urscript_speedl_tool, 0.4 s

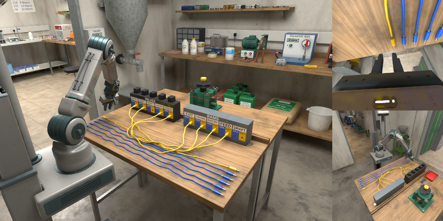R -407 588 1380, -33 87 37, -75 -1 -66, 23. Base. Camera 664, -1 41 91, 100 4 0

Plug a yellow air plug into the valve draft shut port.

speedl(in_tool([0.008, 0.035, 0.037, -0.14, 0.01, -0.26]), a=5)
rq_move(203)
set_base([0.000, 0.000, 0.000])
